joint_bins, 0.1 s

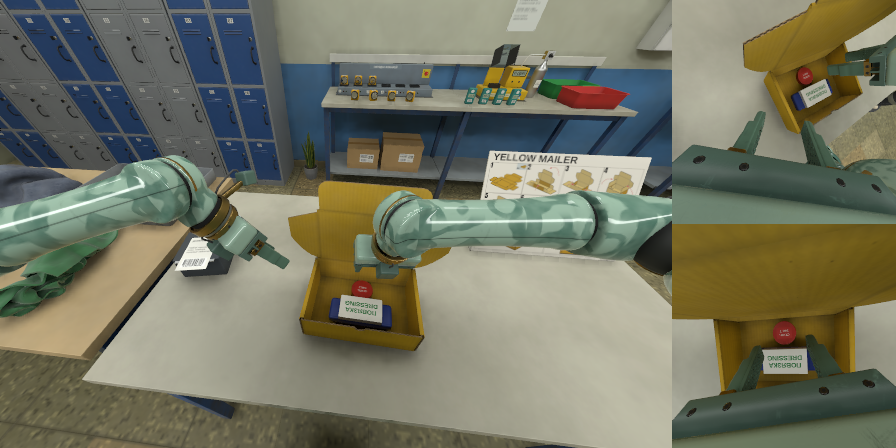R joints 98 26 -97 115 93 -93 116, 477 -47 921, 34 10 -94, 10 -99 -7, 59. L joints 82 60 -70 127 109 -81 49, 444 156 979, 21 -47 -86, -66 -72 23, 51. Torso joints 282. Base. Head 5 43. Camera 172 8 1323, 73 7 -68, 9 -100 0

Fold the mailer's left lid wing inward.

123 147 136 142 119 143 98 129 122 128 136 120 138 137 93 102 128 128 128 128 128 128
